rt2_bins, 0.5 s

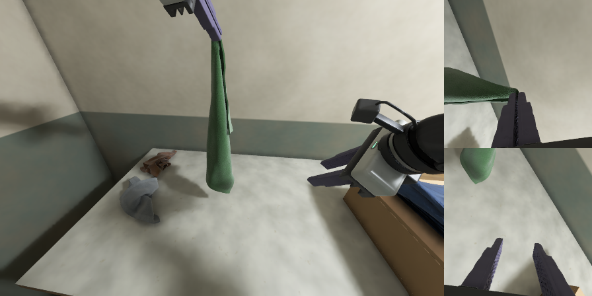R 469 -211 1112, 62 12 -77, 63 -66 41, 51. L 612 71 1410, 80 -27 -54, 53 -11 84, 2. Base. Head 6 31. Camera 159 9 1359, 85 9 -52, 10 -99 0

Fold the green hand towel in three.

0 138 148 135 155 108 100 153 141 121 129 121 129 140 252 128 128 128 128 128
